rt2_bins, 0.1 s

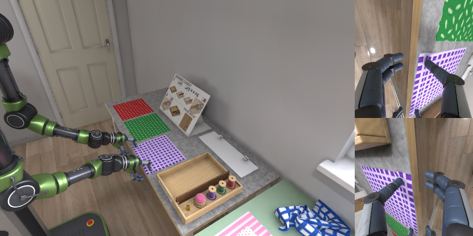R 503 -109 -2, 52 -2 -85, -85 1 -52, 44, tips 0 -32 146, 12 30 147, -12 30 147. L 503 104 -2, 52 1 -85, 85 0 52, 44, tips 0 31 146, 12 -30 147, -12 -30 147. Base. Camera 275 -824 837, 42 72 -56, 86 -51 0

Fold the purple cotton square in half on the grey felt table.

0 128 128 128 128 128 128 179 128 128 128 128 128 128 128 128 128 128 128 128 128 128 128 184 128 128 128 128 128 128 128 128 128 128 128 128
